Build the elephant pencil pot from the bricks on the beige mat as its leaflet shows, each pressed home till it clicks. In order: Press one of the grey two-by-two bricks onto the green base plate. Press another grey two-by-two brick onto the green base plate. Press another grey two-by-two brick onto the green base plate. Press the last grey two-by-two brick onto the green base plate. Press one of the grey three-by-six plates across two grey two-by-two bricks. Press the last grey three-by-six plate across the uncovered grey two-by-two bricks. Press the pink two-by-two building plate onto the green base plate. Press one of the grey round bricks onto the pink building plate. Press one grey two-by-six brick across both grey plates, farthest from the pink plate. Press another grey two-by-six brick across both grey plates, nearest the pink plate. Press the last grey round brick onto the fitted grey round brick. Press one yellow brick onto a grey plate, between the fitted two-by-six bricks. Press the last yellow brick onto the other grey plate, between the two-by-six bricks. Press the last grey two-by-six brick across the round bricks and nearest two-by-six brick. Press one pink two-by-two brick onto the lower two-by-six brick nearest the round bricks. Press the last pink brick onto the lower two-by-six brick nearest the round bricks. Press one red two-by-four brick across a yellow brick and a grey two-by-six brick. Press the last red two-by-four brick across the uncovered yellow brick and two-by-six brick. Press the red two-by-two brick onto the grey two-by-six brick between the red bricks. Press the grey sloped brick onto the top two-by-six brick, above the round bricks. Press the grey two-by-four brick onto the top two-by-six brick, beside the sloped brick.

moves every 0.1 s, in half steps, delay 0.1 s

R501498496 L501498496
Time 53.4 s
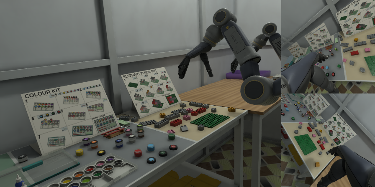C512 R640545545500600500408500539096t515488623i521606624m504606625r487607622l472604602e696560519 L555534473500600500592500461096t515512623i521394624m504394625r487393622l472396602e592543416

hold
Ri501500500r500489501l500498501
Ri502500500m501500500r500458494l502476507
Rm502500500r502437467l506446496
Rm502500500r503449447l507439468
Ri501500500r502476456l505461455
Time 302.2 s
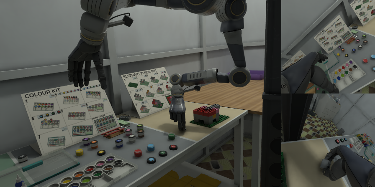C512 R542602500500600500481500402026t515526624i524566625m506567625r490543556l478542551e612544497 L462525406500600500566500425096t515512623i521394624m504394625r487393622l472396602e489452454

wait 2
R502500498t501513497i499493498m500494498
Rt499500500i500499500m500499500
Rt500499500i500502500m500501500
Rt500498500i500503500m500503500
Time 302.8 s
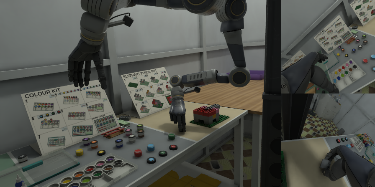C512 R542602500500600500481500402027t514524624i524566625m506567625r490543556l478542551e612544497 L462525406500600500566500425096t515512623i521394624m504394625r487393622l472396602e489452454

Rt500497500i500504500m500504500
Rt500493500i500508500m500508500r500499502l500499501
Rm500506500r500497503l500500503
Rt501496500r500498506l500499503
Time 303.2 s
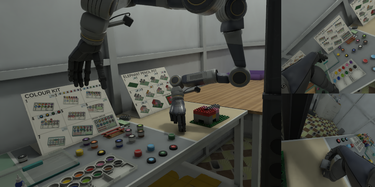C512 R542602500500600500481500402036t514520624i524571626m506572625r490542556l478542551e612544497 L462525406500600500566500425096t515512623i521394624m504394625r487393622l472396602e489452454

Rt501499500r500499504l501498506
Rr500500503
R502484500r500500502l500500503
R502454500r500500502l500500502
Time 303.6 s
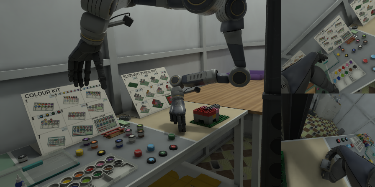C512 R542602500500600500481500402044t515517624i524576626m506576625r490540562l479539557e612544497 L462525406500600500566500425096t515512623i521394624m504394625r487393622l472396602e489452454

R502426500502502502500r500500502
R502408500500508500500r500500502
R502412498500520500500r500500502
R500430498500536500500r500500502
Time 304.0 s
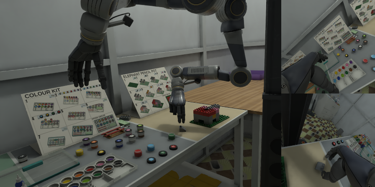C512 R542588501500600500478500402044t515517624i524576626m506576625r490540564l478539559e613544497 L462525406500600500566500425096t515512623i521394624m504394625r487393622l472396602e489452454

R502456500500548500500
R502480500500554500500
R502494498498554500500e561482510
R502498500498552500500
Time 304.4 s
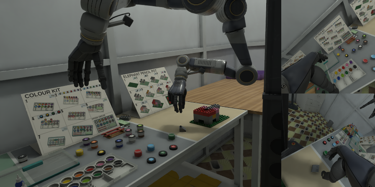C512 R542577500500600500443500418044t515517624i524576626m506576625r490540566l479539559e626541499 L462525406500600500566500425096t515512623i521394624m504394625r487393622l472396602e489452454

R502500500500552502500
R502500500502554502500
R502500498500554500500
R502500498500552500500
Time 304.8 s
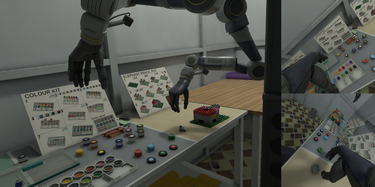C512 R542577501500600500418500442044t515517624i524576626m506576625r490540566l479539559e635537499 L462525406500600500566500425096t515512623i521394624m504394625r487393622l472396602e489452454

R502500498500552500500
R502500500500554500500
R502500500500554500500
R502498498500552500500
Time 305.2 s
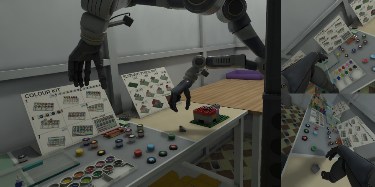C512 R542578501500600500402500479044t515517624i524576626m506576625r490540566l479539559e643532496 L462525406500600500566500425096t515512623i521394624m504394625r487393622l472396602e489452454

R502498498502552500500
R502500498502554500500
R500500500500554502500
R500500500500552500500
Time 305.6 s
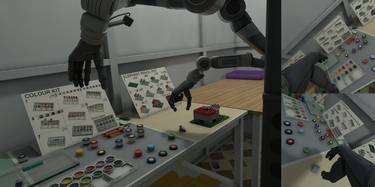C512 R542577500500600500402500519044t515517624i524576626m506576625r490540566l479539559e646530488 L462525406500600500566500425096t515512623i521394624m504394625r487393622l472396602e489452454

R502500500500552500500
R502500500500554500500
R504500501500554500500
R502498500500552500500
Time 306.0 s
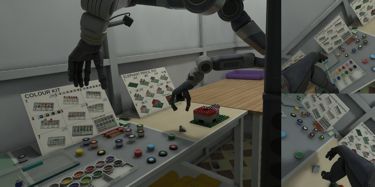C512 R542577500500600500417500556044t515517624i524576626m506576625r490540566l479539559e643530480 L462525406500600500566500425096t515512623i521394624m504394625r487393622l472396602e489452454

R502500500500552500500
R502500500500554500500
R502498500500554500500
R502498500500552500500
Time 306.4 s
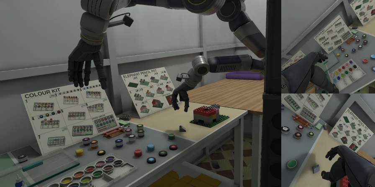C512 R542577500500600500446500584044t515517624i524576626m506576625r490540566l479539559e636532476 L462525406500600500566500425096t515512623i521394624m504394625r487393622l472396602e489452454

R502500500500552500500
R502502500500552500500
R502508500500552500500
R502516500500554500500e445516499
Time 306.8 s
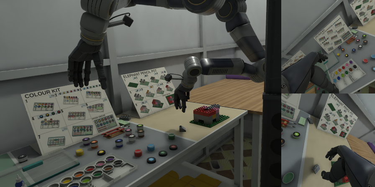C512 R542577500499600500484500599044t515517624i524576626m506576625r490540566l479539559e625537476 L462525406500600500566500425096t515512623i521394624m504394625r487393622l472396602e489452454

R502538500500546500500e458502475
R502564500498530500500e475494471
R502570498498514500500
R502558498
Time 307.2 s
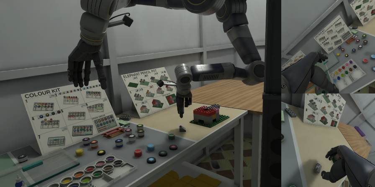C512 R542588500500600500518500598044t515517624i524576626m506576625r490540566l479539559e616538472 L462525406500600500566500425096t515512623i521394624m504394625r487393622l472396602e489452454

R502538500
R504516501
hold
R502498500
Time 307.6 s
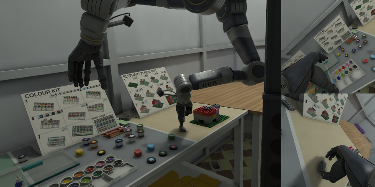C512 R542595501500600500519500598044t515517624i524576626m506576625r490540566l479539559e616538473 L462525406500600500566500425096t515512623i521394624m504394625r487393622l472396602e489452454

R502498500500502500500
hold
R502500500
hold
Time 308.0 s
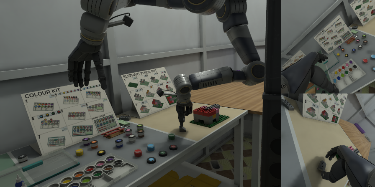C512 R542595500500600500519500598044t515517624i524576626m506576625r490540566l479539559e616538473 L462525406500600500566500425096t515512623i521394624m504394625r487393622l472396602e489452454

R502508500500498500500
R502526500500494500500
R502534500500494502500
R502532500500496502500
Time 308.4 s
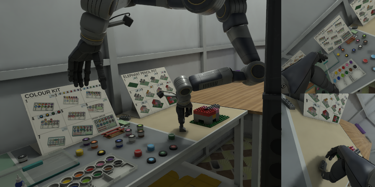C512 R542597500500600500517500598044t515517624i524576626m506576625r490540566l479539559e616539473 L462525406500600500566500425096t515512623i521394624m504394625r487393622l472396602e489452454

R502522500500496500500t500509500i500491500m500491500
Rt500512500i500487500m500488500
Rt500512500m500489500
Rt499500500
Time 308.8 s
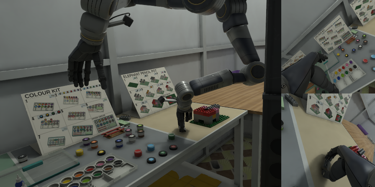C512 R542602501500600500515500599029t515524625i524567626m506568626r490540566l479539559e616539475 L462525406500600500566500425096t515512623i521394624m504394625r487393622l472396602e489452454

Rt501513497i499494498m500494497r500500499
Rt503526491i498488495m499489494r500500497l500500497
Rt504533488i498487495m499487494l501500497
Rt503530489r500500497
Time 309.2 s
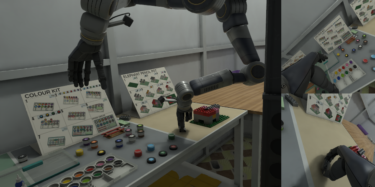C512 R542602500500600500515500599026t515525624i524566625m506566625r490540564l478539558e616539474 L462525406500600500566500425096t515512623i521394624m504394625r487393622l472396602e489452454

R502496500t503532488i497483495m499484494r500500497l501501498
R502486500l501501498
R502474500t503530489m499485494r500500497l500500498
R504462501t503528490i498484495m500486494r500500497l500500498
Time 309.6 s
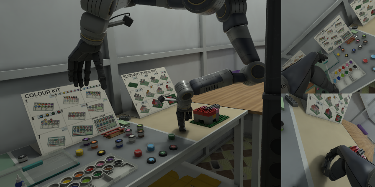C512 R542601500500600500515500599026t515526624i524566625m506566625r490540561l479540555e616539474 L462525406500600500566500425096t515512623i521394624m504394625r487393622l472396602e489452454

R505448507500492502500t502526492i499485496m500487495l500500498
R508434520497476504500t502524492i499486496m500488495r500501498l500501498
R512432531495462505500t502523493i498487496m500489496r500501498l500501498
R515442538497456505500t502521493i498488496
